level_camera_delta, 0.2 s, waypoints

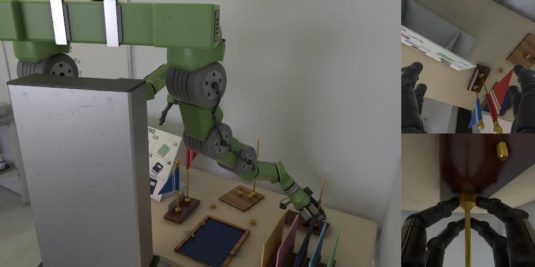R 477 764 1063, 70 69 -20, 27 0 96, 19, tips 18 -18 146, 18 17 146, -18 5 146, -18 -5 146. L -91 482 1363, 0 100 0, 98 0 -17, 126, tips 18 74 147, 18 -74 147, -18 -74 147, -18 74 147. Base. Camera 815, 1 36 93, 100 -2 0

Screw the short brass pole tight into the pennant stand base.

R500499500500499500501t500500500i500501500m500501500r500499500 L500500500500500500500 B500499500
